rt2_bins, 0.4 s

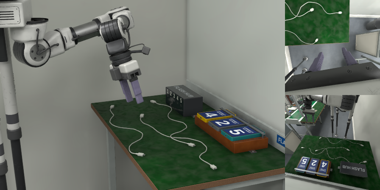R 579 -229 979, 27 -9 -96, 40 -90 20, 60. Base. Camera 479 -1587 1403, 9 95 -29, 99 -10 -2

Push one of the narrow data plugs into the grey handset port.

0 187 175 86 150 110 51 208 128 128 128
